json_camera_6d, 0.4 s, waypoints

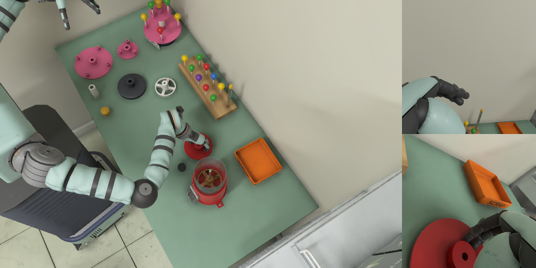R -11 42 1407, 1 39 92, 93 33 -15, 45, tips 12 10 105, 18 68 105, 3 68 105. L -343 -334 1024, 51 83 22, -81 55 -21, 81, tips 13 10 103, 18 -89 104, 3 -89 105. Camera 1335, 0 -39 -92
{"right": {"position": [-0.011, 0.042, 1.407], "rotation": [0.362, -0.859, 0.362, 0.932, 0.330, -0.149], "gripper": 0.045, "thumb": [0.012, 0.010, 0.105], "index": [0.018, 0.068, 0.105], "middle": [0.003, 0.068, 0.105]}, "left": {"position": [-0.343, -0.334, 1.024], "rotation": [0.296, 0.067, -0.953, -0.806, 0.554, -0.211], "gripper": 0.081, "thumb": [0.013, 0.010, 0.103], "index": [0.018, -0.089, 0.104], "middle": [0.003, -0.089, 0.105]}}

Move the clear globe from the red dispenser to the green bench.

{"right": {"position": [-0.011, 0.036, 1.390], "rotation": [0.362, -0.859, 0.362, 0.932, 0.330, -0.148], "gripper": 0.048, "thumb": [0.013, 0.010, 0.105], "index": [0.018, 0.070, 0.105], "middle": [0.003, 0.070, 0.105]}, "left": {"position": [-0.343, -0.334, 1.024], "rotation": [0.295, 0.067, -0.953, -0.805, 0.554, -0.210], "gripper": 0.081, "thumb": [0.013, 0.010, 0.103], "index": [0.018, -0.089, 0.104], "middle": [0.003, -0.089, 0.105]}}
